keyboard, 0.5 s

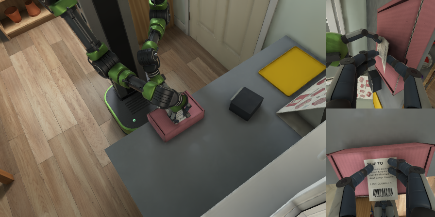R -14 1038 575, 1 100 -3, -83 0 -55, 32, tips 0 -25 145, 12 24 147, -12 24 147. L -61 1016 647, 48 45 -75, -24 89 38, 21, tips 0 20 146, 12 -18 146, -12 -18 147. Base. Camera 1845, -8 86 51, 100 9 0

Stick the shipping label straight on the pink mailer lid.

R> z9 thumb 0 -1 1 middle 0 1 0 L> a2 r1 w4 x16 thumb 0 -1 -1
